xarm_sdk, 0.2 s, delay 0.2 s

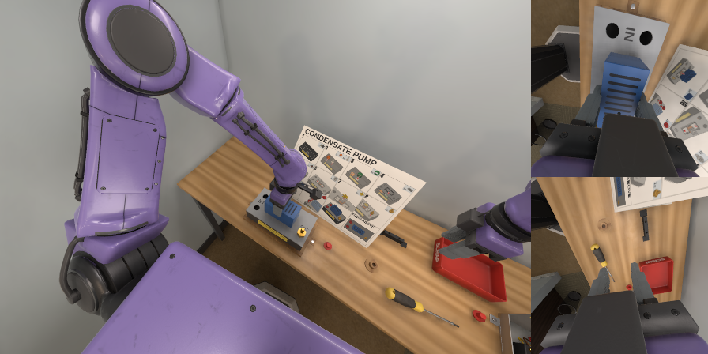R 431 -307 251, 1 0 -100, 99 -17 1, 38. L 401 112 143, 0 1 -100, 99 -13 0, 55. Base. Camera 116 33 689, 54 27 -80, 45 -89 0
right.set_servo_cartesian([430.6, -306.8, 250.7, 179.5, -0.2, 80.2])
right.set_gripper_position(344)
left.set_servo_cartesian([400.6, 112.3, 142.8, 179.9, -0.4, 82.8])
left.set_gripper_position(499)
base.move(0.0, 0.0, 0.0)

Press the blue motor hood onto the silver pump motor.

right.set_servo_cartesian([430.5, -306.7, 250.7, 179.5, -0.2, 80.2])
left.set_servo_cartesian([400.6, 112.1, 136.7, 179.9, -0.3, 82.8])
left.set_gripper_position(409)
base.move(-0.1, 0.0, 0.0)
